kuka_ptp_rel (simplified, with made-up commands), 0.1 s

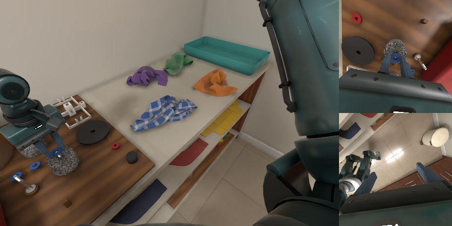R joints 124 11 67 99 54 98 61, 164 -571 1192, 0 0 -100, 0 -100 0, 110. L joints 102 30 -109 90 101 -77 88, 497 126 950, 0 0 -100, -50 87 0, 26. Torso joints 394. Base. Camera 104 -38 1330, 67 -34 -66, -46 -89 0

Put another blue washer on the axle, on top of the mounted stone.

L: PTP_REL {A1 -0.52, A2 -0.08, A3 -0.16, A4 -0.02, A5 -0.45, A6 0.44, A7 0.14}
L: GRIP(0.0)
